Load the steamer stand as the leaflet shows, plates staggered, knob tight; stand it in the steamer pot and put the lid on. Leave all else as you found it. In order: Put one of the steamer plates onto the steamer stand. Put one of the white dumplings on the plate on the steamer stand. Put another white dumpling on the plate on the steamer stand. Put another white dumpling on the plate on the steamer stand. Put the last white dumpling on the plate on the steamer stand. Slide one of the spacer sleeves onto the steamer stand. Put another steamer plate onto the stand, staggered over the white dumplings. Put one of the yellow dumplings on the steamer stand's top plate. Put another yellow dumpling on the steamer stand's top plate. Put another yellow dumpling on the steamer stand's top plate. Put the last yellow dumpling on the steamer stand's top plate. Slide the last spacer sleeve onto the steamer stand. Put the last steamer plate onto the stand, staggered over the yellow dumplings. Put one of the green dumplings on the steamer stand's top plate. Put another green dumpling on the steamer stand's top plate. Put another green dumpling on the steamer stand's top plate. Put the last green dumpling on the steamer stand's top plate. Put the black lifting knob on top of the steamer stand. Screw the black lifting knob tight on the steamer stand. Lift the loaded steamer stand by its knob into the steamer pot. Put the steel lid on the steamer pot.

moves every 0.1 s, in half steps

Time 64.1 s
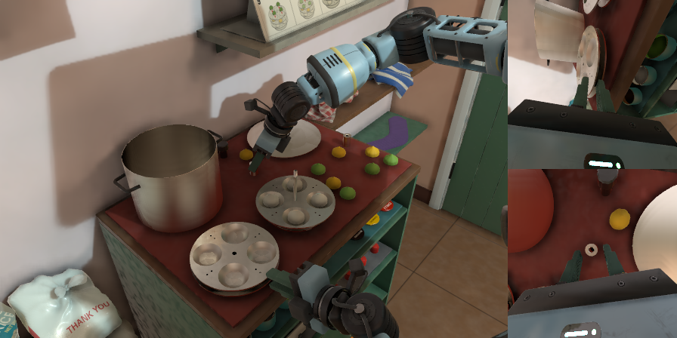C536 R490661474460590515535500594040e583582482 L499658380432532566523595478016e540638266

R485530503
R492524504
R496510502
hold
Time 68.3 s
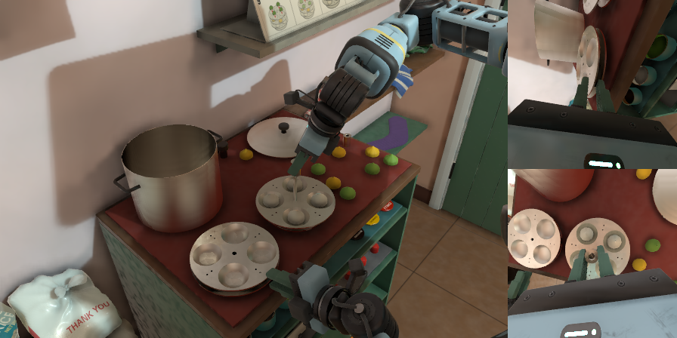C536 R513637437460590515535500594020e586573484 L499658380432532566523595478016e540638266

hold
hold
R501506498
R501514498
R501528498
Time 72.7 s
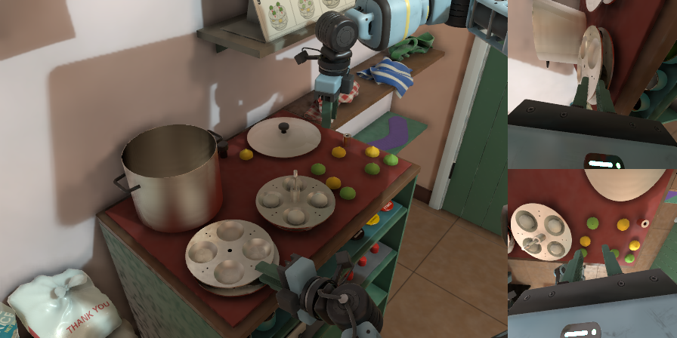C536 R537628470500600500544500590036e610567491 L493658385432532566523595478016e537638271

L488500511
L495504503
L501508498
hold
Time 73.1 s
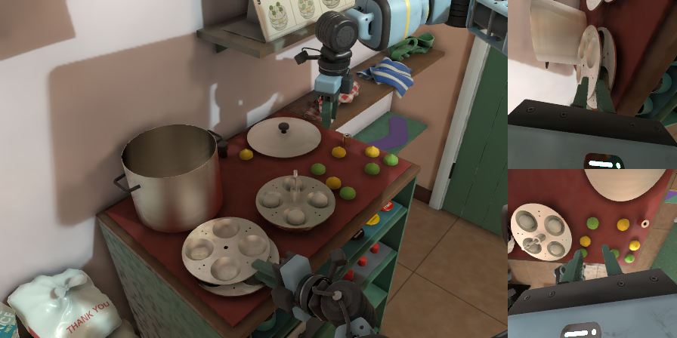C536 R537628470500600500544500590036e610567491 L492659386432532566523595478016e537638273

L500502500
L492504507
L487506513
L486506514
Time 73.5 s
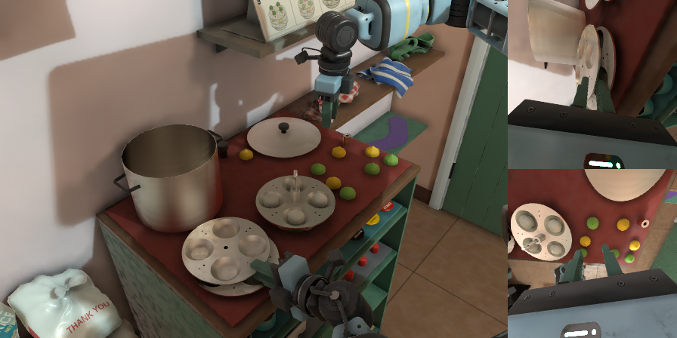C536 R537628470500600500544500590036e610567491 L491660387432532566523595478016e536638274

L486506514
L488504511
L491502508
L496496505508500509500
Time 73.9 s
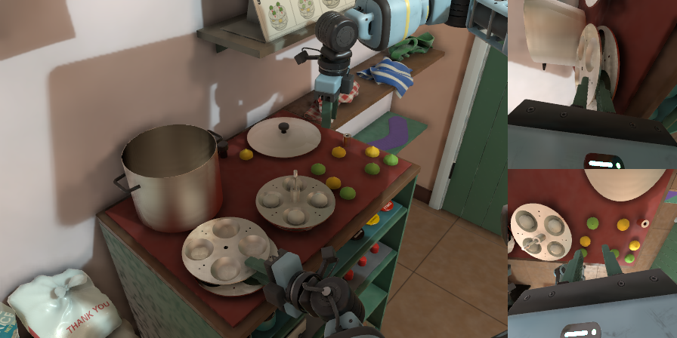C536 R537628470500600500544500590036e610567491 L488661390432532566523595478016e535638277

L499488502518500519500
L503486500519500521500e537522496
L501486498518500517500
L501492498510500510500
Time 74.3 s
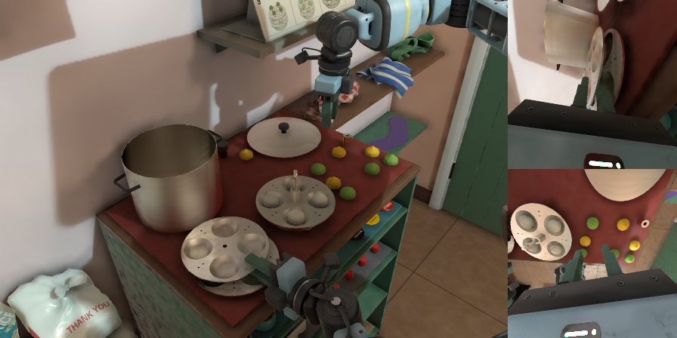C536 R537628470500600500544500590036e611567491 L488658390429514569510599490016e542642277

hold
hold
L500500500500500500484
hold
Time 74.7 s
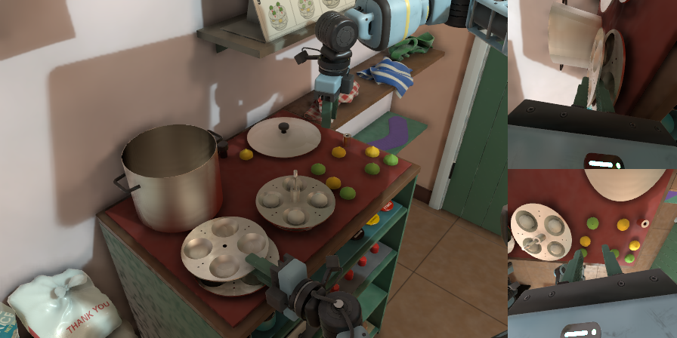C536 R537628470500600500544500590036e611567491 L488658390429512569509599491008e543642276

hold
hold
L500500500
L500490500
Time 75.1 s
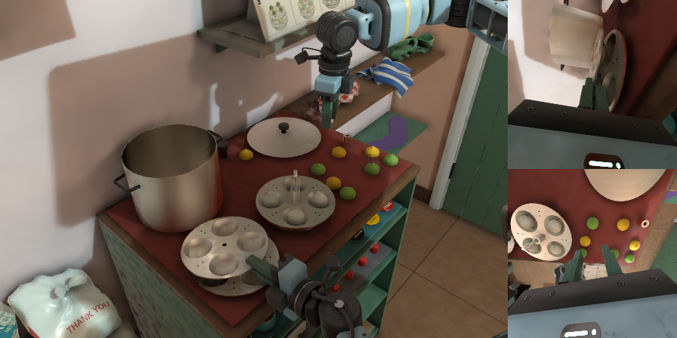C536 R537628470500600500544500590036e611567491 L488658390429511570508599492003e543642277

L502474501498504499500
L507448511502516501500
L517428521506528502500
L528424535506534502500
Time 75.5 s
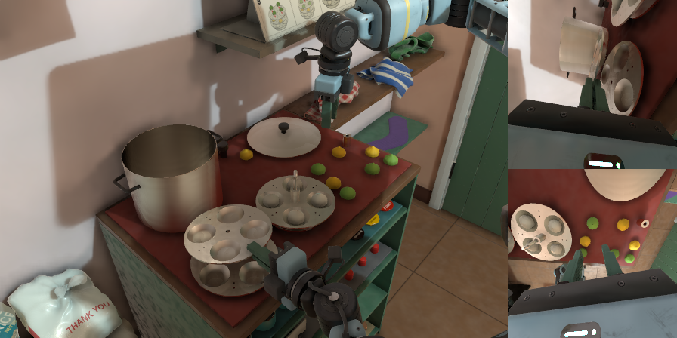C536 R537628470500600500544500590036e611567491 L490648392437511577508599492003e537638273

R500500500 L536430544506536502500
L541438551508538503500
L543446555508538503500
L545454556506538502500
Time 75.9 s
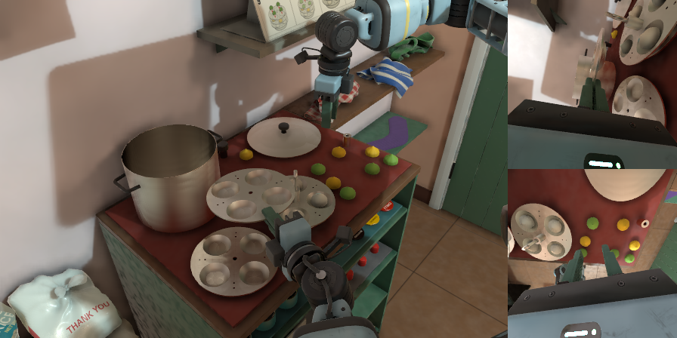C536 R537628470500600500544500590036e610567491 L499634403461506592504600495003e526630275

L548464556506536502500
L546478552506536502500
L544492548506536502500
L536506539506536502500
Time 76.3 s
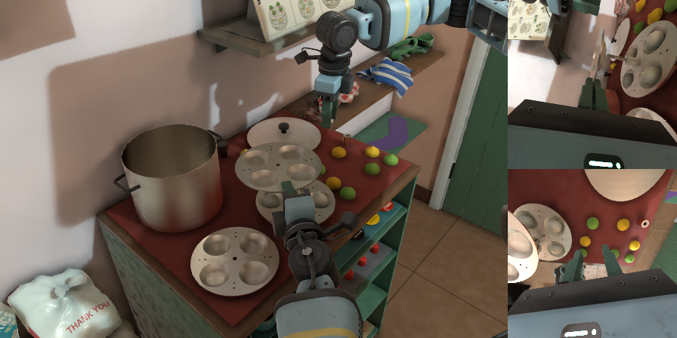C536 R537628470500600500544500590036e610567491 L509629414488502599501600498003e519625283

L529520528504534501500
L516524512504522501500
L506522502503510500500
L501516498
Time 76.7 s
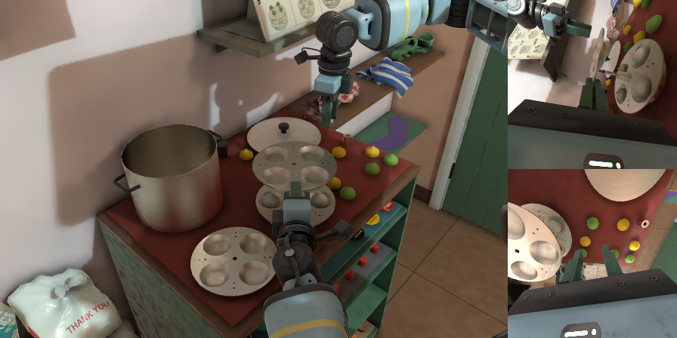C536 R537628470500600500544500590036e610567491 L513634418506500600500600500003e520626287

hold
hold
hold
L503504500
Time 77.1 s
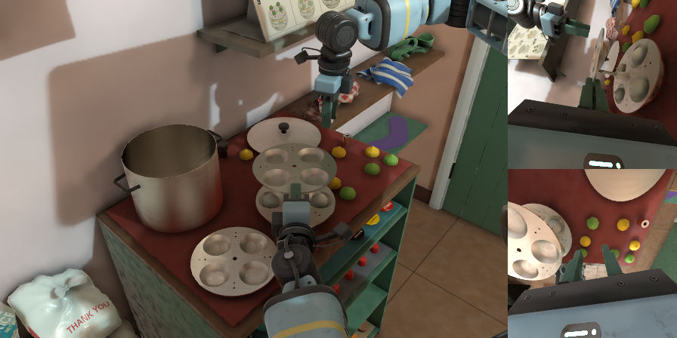C536 R537628470500600500544500590036e610567491 L513635418506500600500600500003e521627287

L505510497
L504514498
L501516498
L502516501
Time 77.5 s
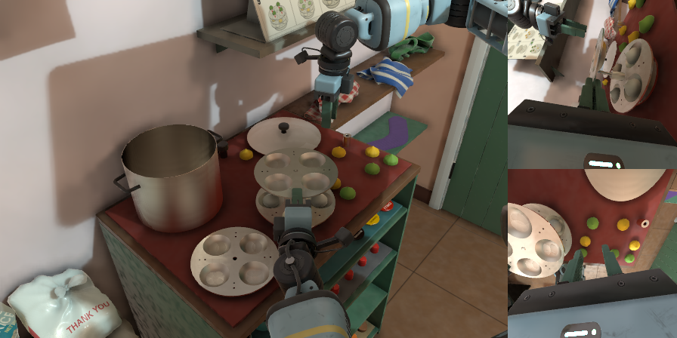C536 R537628470500600500544500590036e611567491 L514638418506500600501600500003e523629287

L500514500
hold
L500502500
hold
hold
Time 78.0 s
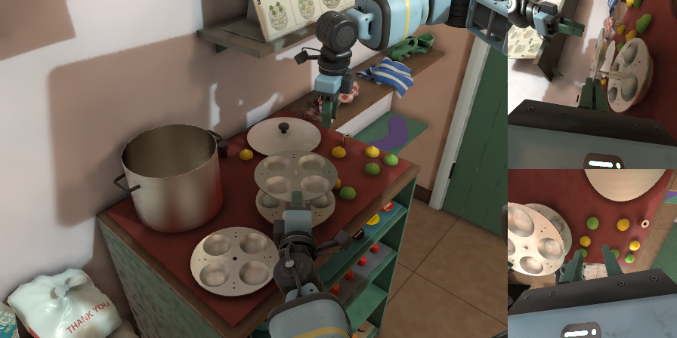C536 R537628470500600500544500590036e611567491 L514640418506500600500600500003e524630287

L500504500
L500510500
L500522500
L500530500
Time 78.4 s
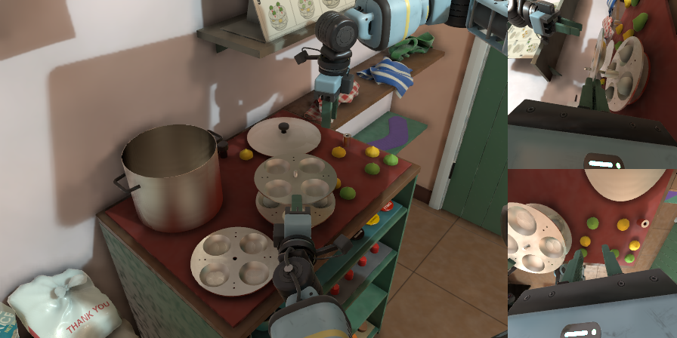C536 R537628470500600500544500590036e610567491 L513643418506500600501600500003e526631288

L503536500
L502532501
L500526500
L500514500
